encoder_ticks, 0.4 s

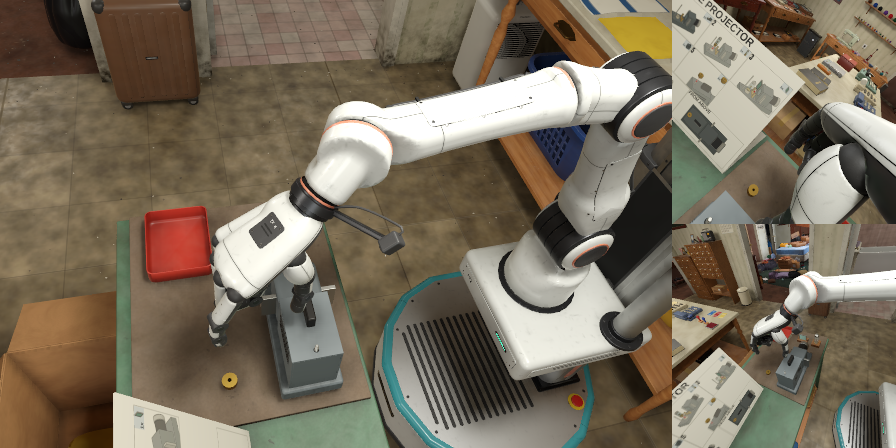R joints -3 9 88 1 53 -32, 698 105 213, 4 8 -100, 96 27 5, 68, tips 22 6 176, 21 127 178, 9 62 105, -14 57 94, -30 55 85. Torso joints 320. Base. Camera 760 455 893, -25 -57 -78, -96 26 11
2011,2149,3047,2064,2647,1683,68,22,6,176,21,127,178,9,62,105,-14,57,94,-30,55,85,320,0,0,2048

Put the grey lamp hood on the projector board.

1968,2024,3191,1904,2613,1971,68,22,5,177,22,127,178,9,62,105,-14,57,93,-30,55,85,320,0,0,2048
